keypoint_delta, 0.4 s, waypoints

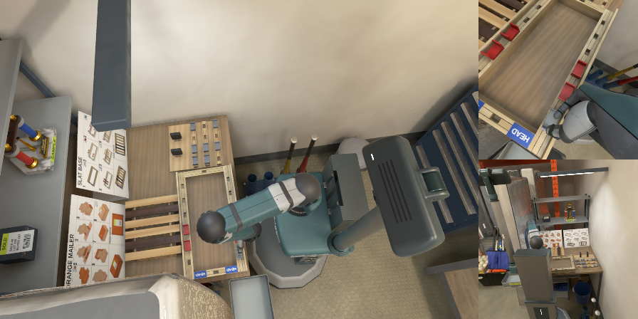R -51 1551 220, -18 72 -67, -10 67 74, 7, tips 15 32 125, 15 64 126, 6 44 75. Base. Camera 1640, -3 91 40, 100 3 0

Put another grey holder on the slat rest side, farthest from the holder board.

R488489645465521532465509530t500501499i501497500m500500499 B500500500
